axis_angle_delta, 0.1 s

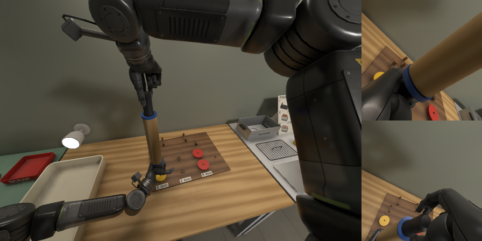R 448 -4 477, -5 2 -100, 97 -24 -5, 41, tips 15 18 124, 24 74 126, 6 75 125, -10 42 57, -22 40 52. L 449 -65 123, 26 -96 -8, -95 -27 14, 5, tips -12 -15 119, 20 -36 71, 6 -35 70, -9 -31 66, -20 -30 63. Base. Head -15 36. Camera 79 -22 647, 78 -21 -59, -26 -97 0

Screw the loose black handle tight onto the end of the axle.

right position: -0.1 -0.1 -0.1; rotation: 0.05 -0.01 1.00 27.5; gripper: 4.5; thumb: 0.0 -0.2 0.0; index: 0.0 0.2 0.0; middle: 0.0 0.2 0.0; ring: 0.0 -0.1 0.5; little: 0.1 -0.1 0.5
left position: 0.1 0.0 0.0; rotation: 0.99 0.12 0.04 0.7; gripper: 0.7; thumb: 0.0 0.0 0.0; index: 0.0 -0.1 -0.3; middle: 0.0 -0.2 -0.3; ring: 0.0 -0.2 -0.4; little: 0.1 -0.2 -0.3
base: 0.0 0.0 0.0
